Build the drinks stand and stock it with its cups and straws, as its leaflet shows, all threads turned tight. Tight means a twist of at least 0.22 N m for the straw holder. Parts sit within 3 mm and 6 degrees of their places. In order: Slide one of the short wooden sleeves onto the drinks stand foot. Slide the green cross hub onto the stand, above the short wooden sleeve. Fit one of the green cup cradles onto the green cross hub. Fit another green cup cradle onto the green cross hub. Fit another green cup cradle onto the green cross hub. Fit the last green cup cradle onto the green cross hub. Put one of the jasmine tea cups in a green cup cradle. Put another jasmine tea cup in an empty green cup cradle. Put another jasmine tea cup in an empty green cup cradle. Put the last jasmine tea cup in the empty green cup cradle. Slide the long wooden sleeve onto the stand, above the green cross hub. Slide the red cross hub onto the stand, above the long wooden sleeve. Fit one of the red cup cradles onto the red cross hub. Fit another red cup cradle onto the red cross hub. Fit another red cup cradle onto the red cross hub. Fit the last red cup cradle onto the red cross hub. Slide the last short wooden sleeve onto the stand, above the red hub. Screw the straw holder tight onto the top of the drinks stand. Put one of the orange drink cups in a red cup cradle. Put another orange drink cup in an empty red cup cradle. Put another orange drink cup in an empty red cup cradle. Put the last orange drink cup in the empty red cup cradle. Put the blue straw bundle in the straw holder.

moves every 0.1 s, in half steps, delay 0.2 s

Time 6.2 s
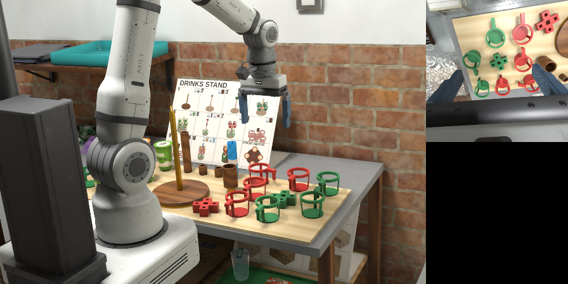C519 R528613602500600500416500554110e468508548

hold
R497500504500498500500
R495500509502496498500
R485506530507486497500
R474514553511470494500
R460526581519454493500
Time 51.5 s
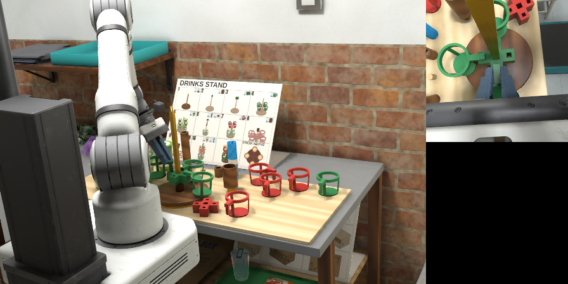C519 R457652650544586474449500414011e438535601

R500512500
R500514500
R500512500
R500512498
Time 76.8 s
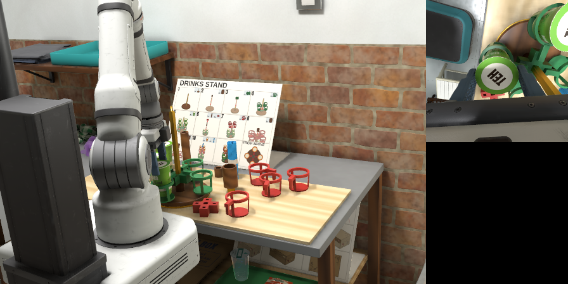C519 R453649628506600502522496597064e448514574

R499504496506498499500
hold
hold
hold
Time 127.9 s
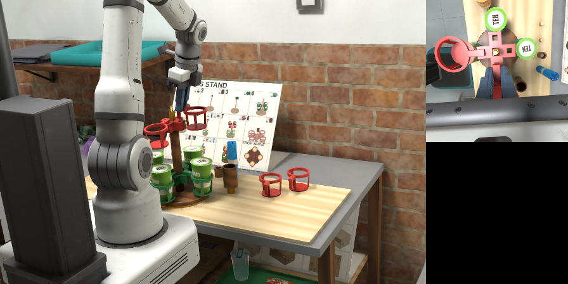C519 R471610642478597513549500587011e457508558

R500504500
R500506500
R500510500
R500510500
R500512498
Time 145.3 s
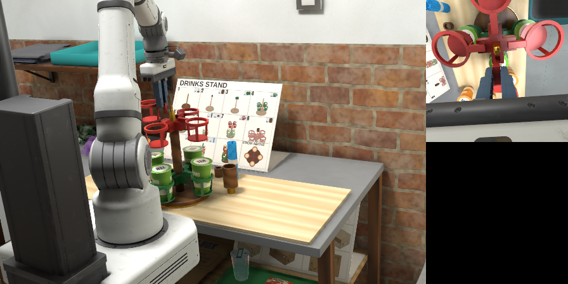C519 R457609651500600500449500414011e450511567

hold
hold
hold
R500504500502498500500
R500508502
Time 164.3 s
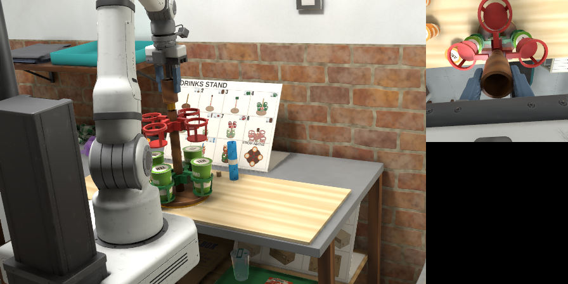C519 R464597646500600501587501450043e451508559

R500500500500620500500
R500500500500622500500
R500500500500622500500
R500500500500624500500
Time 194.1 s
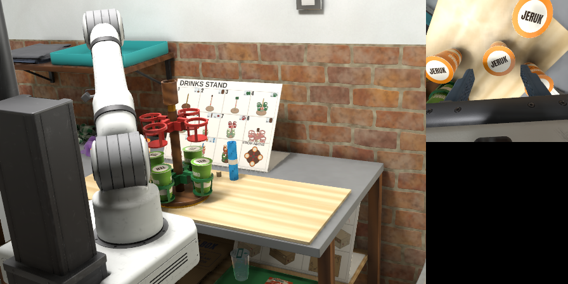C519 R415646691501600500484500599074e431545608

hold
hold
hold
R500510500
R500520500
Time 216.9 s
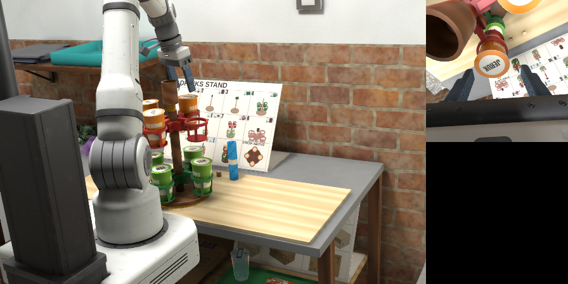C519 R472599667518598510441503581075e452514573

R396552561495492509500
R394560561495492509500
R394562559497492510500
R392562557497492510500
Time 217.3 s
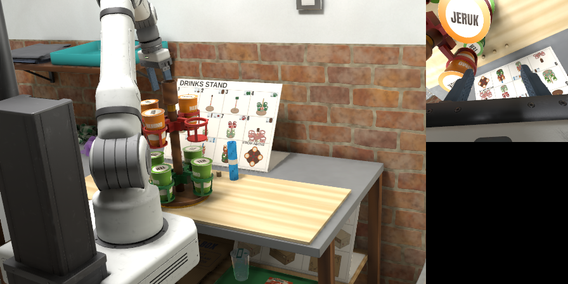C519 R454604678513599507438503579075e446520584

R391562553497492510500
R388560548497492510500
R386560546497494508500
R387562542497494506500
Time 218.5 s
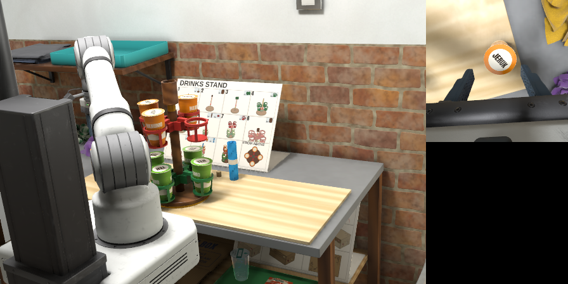C519 R396645703500600500429500571075e420563616

hold
hold
hold
R500508500
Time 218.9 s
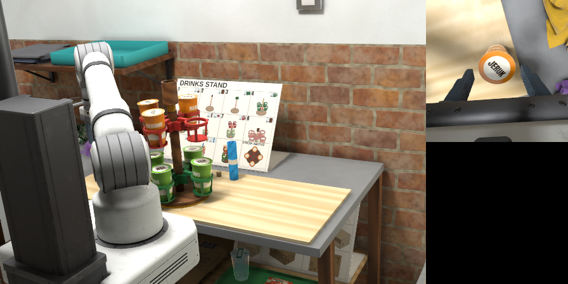C519 R394651703500600500429500571075e420566617

R500520500
R500532500
R500534500
R500526498
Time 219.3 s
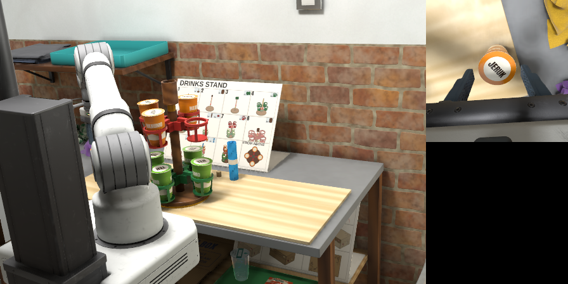C519 R395653703500600500429500571075e420567618

R500514498502502500486
R500504500
R500502500500500500500
hold
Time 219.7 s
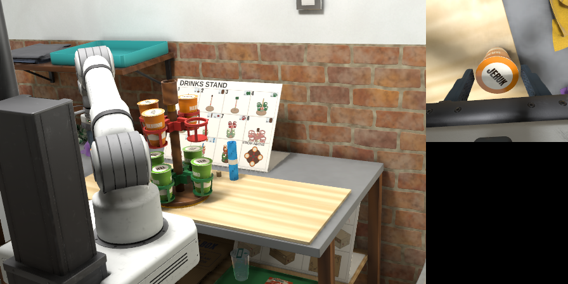C519 R395658703500600501430499571075e419569618

hold
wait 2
R500494500
R500482500
R500452498
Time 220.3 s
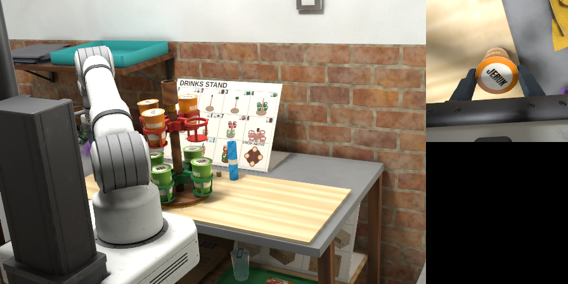C519 R394658703500600501430499571064e419569619

R503420494
R508390487
R513374478
R521366467500502500500
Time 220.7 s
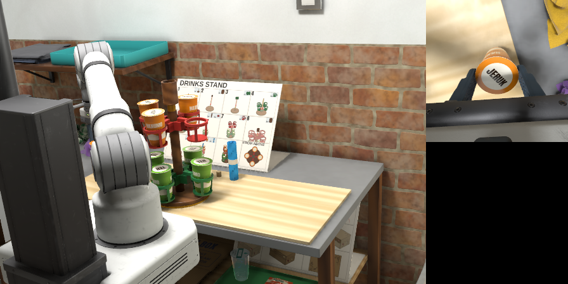C519 R395650703500600501430500571064e420565617

R529370454500504500500
R539376443500506500500
R547382432500508500500
R552392425500510500500
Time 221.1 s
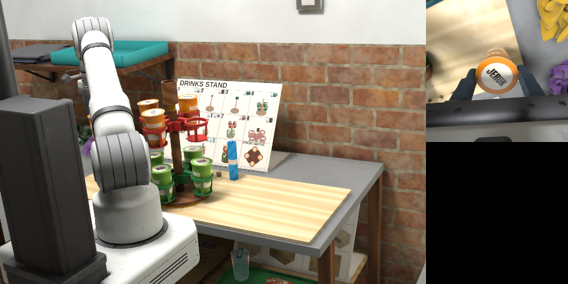C519 R399624696500600501430499572064e424547608

R559400418500512500500
R565406415498514500500
R570410411498514500500
R572414412500514500500
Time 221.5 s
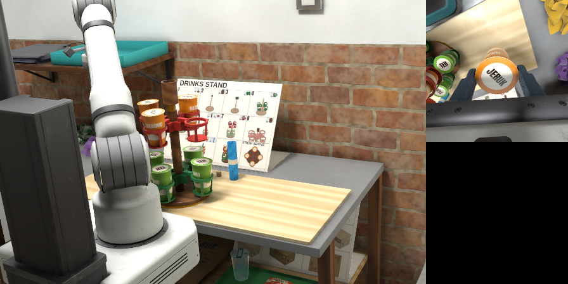C519 R409602682500600502435499576064e431528592

R576416412500514500500
R580418413500516502500
R583420415498518502500
R589424418498518500500
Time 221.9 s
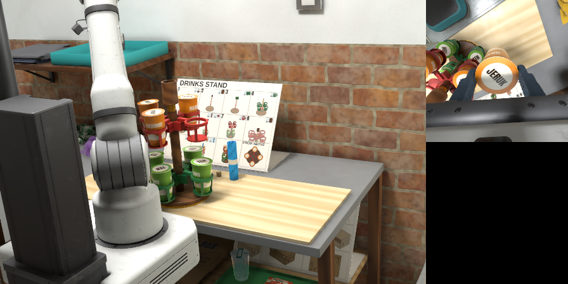C519 R424585664500600502443498582064e439514572

R595426421498520500500
R602434424500522500500
R608444429500522500500
R612466440500524500500
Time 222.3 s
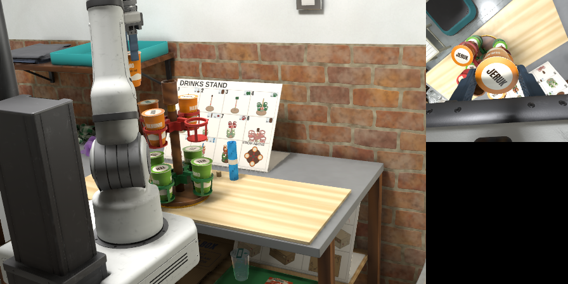C519 R441569647499600501454498589064e446506553

R612490454500526502500
R607526475500526502500
R598560492500526500500
R580594506498524500500
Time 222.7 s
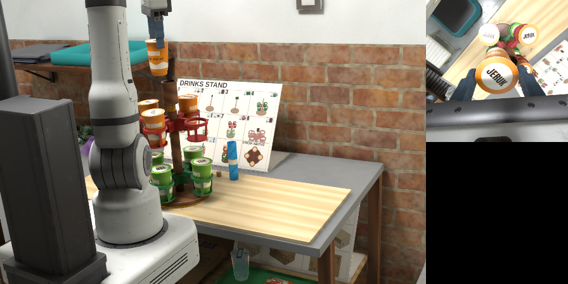C519 R463562634498600502470497595064e449504541

R561612511498520500500
R539608512500514500500
R521592509500508500500
R509568505500504500500
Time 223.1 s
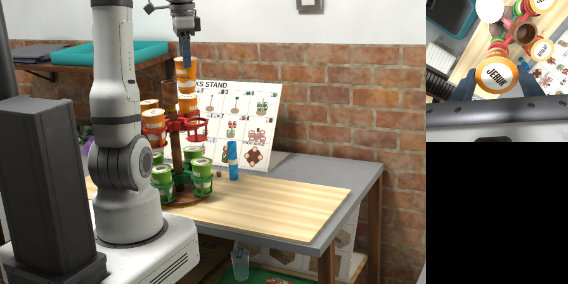C519 R479578634497600502486498599064e452505546

R506550503
R502528500
hold
hold
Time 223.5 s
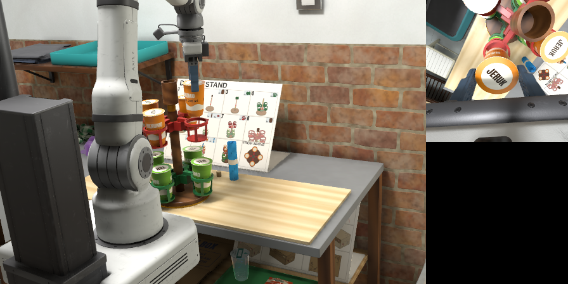C519 R482594635497600502490498599064e455506551

hold
R500506500
R500516500502502500500
R500528500
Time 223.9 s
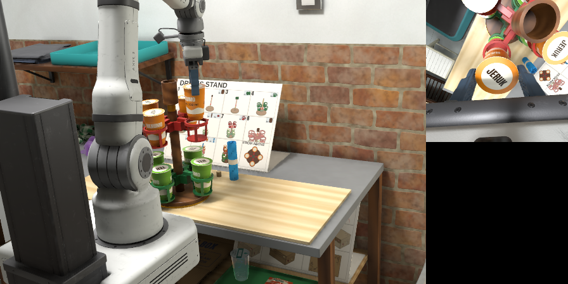C519 R482595635497600502489498599064e455506551

R500538500
R498544502
R498544502
R498536500
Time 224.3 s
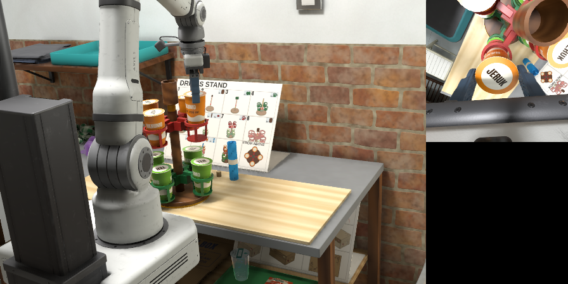C519 R482602635497600503490497599064e455507553

R500526500
R500514500
R500508500502500502512
R500504498
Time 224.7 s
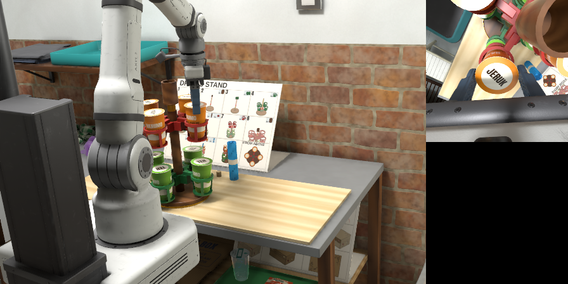C519 R482609635497600503490497599064e456507556

R500502498
hold
hold
hold
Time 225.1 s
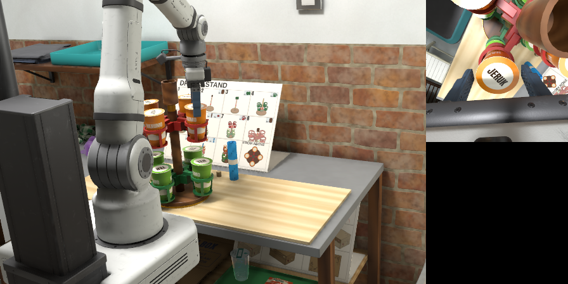C519 R482610635496600504490496599076e457508556

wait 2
R500492500
R500482500
R502470502
R505462507
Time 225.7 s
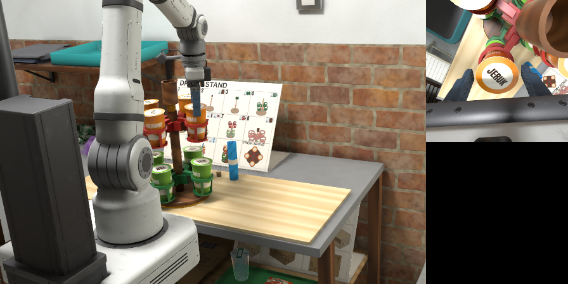C519 R482609635496600504490496599076e457508556

R516458527500506500500
R531464549498512498500
R549484576498520498500
R561510594496528497496
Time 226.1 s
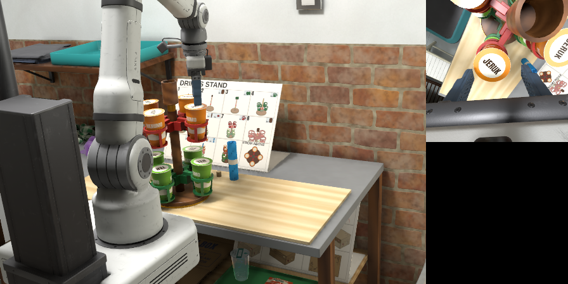C519 R484601639496600504493496600076e456507555

R564536601496532497500
R562558596497532495483
R554580583499526496500
R545596567501520496482
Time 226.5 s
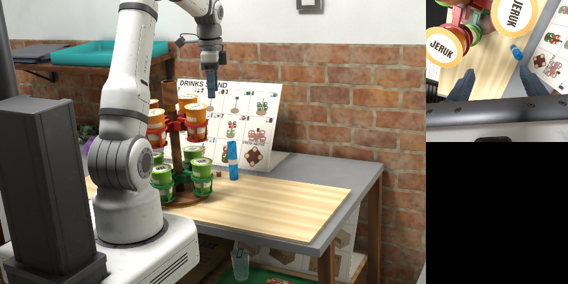C519 R496604657498600501512499599067e464515572

R531610549500514498500
R520616531500508498493
R510604516
R505582507
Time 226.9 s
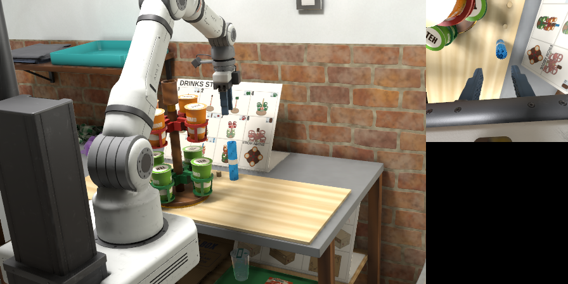C519 R505624670500600500525500597041e471528589

R502562502
R500550502
R500530502
hold
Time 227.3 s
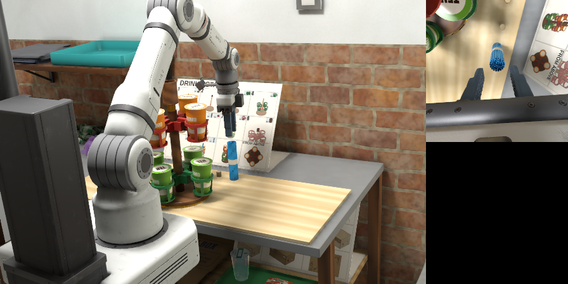C519 R506641671501600500526500597041e474535597

hold
hold
R500506500
R500518500
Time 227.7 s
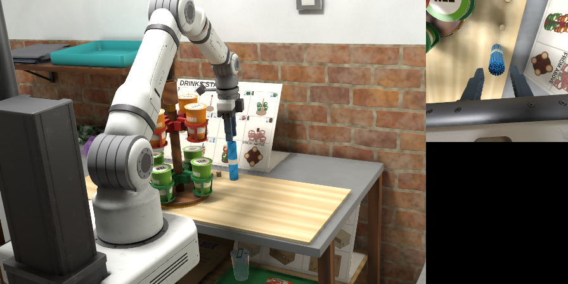C519 R506643672501600500526499597041e475537598

R500532498
R500540498
R500540498
R500532500
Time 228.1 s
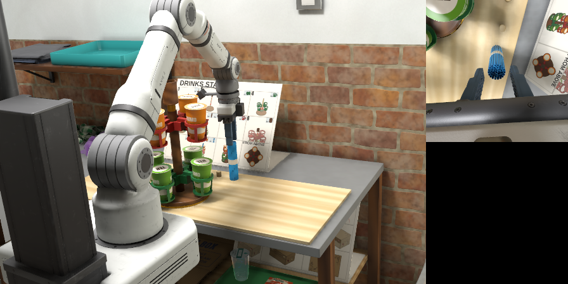C519 R506648672501600500526499597041e475538599

R498518500
R498508500500500500486
R500502500
R500502500
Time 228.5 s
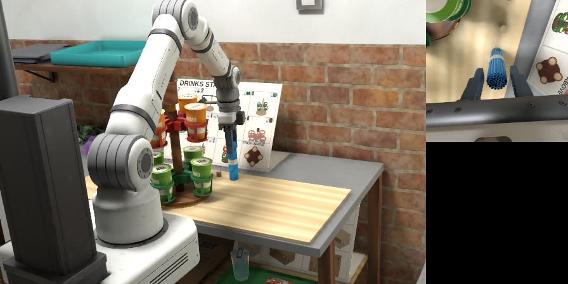C519 R506653672501600500526499597041e476541601

hold
hold
hold
hold
R500494500
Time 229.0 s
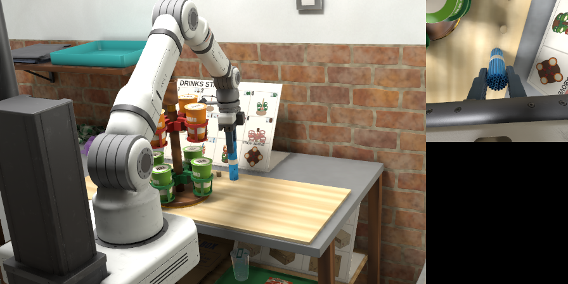C519 R506654672501600500526499597029e476542601

R500480500
R500442500
R498404498
R496374497
R495364495
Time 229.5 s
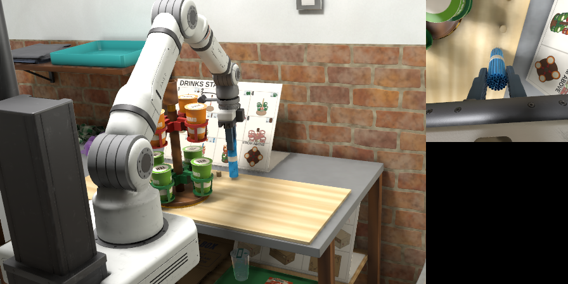C519 R506649672501600500526500597029e476539600

R491358495
R487358492
R483356489500498500500
R478358487
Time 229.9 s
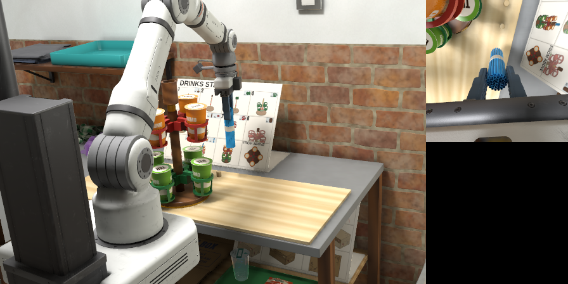C519 R505622671501600501526499597029e472529591

R468362481500496500500
R459366474500494502500
R444374465500490502500
R432384457498488500500
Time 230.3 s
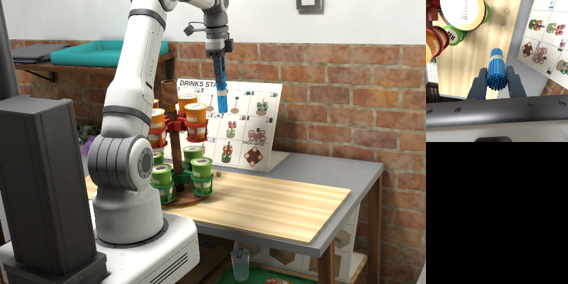C519 R500593668501600501524499597029e467521582

R419398449498484500500
R409412444500480500500
R400434437500478500500
R398458436500480500500
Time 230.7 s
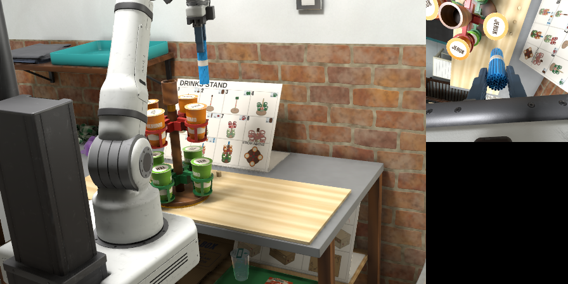C519 R487569660501600501516499599029e459513571

R419486449500484500500
R448508468
R476518486498496502500
R490518497
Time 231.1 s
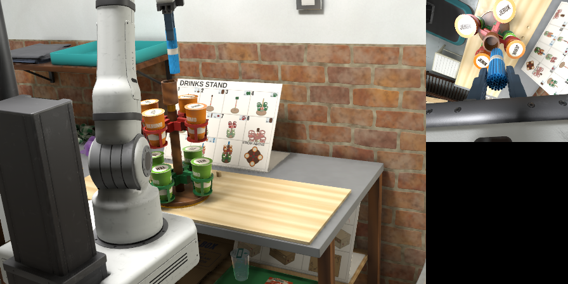C519 R467560648501600502502498600029e451507556

R498510500
hold
hold
hold
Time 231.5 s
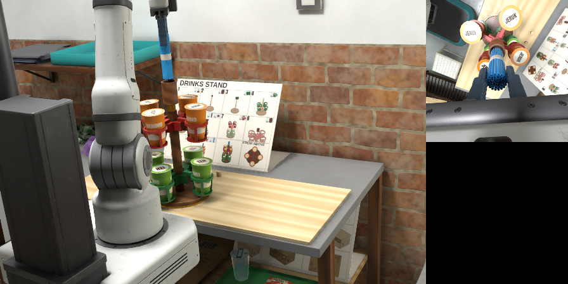C519 R464563646501600501500499600029e450507554

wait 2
R500506500
R500514500
R500526500
R500534500
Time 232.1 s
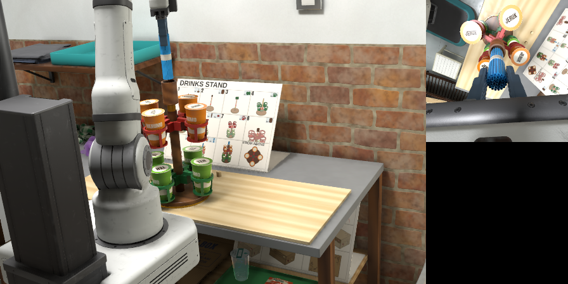C519 R464563646501600501500499600029e450507554

R500540500500500498500
R500542500
R498542500
R500538500
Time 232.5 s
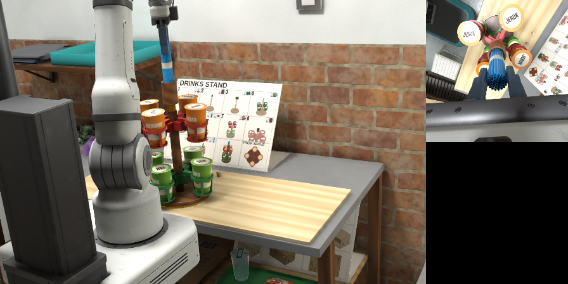C519 R464570646501600501500499600029e450507554

R500532500
R500524500
R500514500
R500508500500500500512
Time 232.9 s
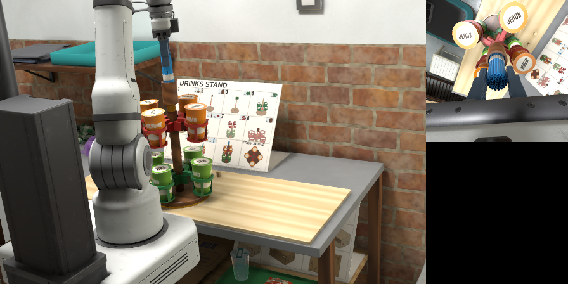C519 R464578646501600501500499600029e450507555

R500504500
R500502500
hold
hold
